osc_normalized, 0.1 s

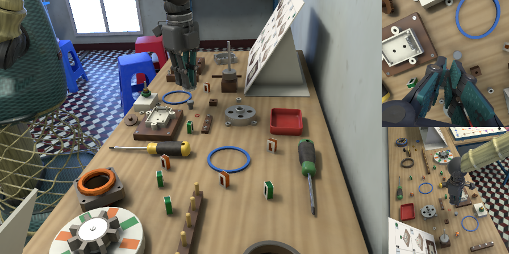R 649 -552 106, 1 0 -100, 86 50 1, 10. Camera 562 -1341 423, 10 86 -51, 98 -16 -8

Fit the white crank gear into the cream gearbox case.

[-0.097, -0.053, 0.000, -0.001, 0.001, -0.253, 1.00]
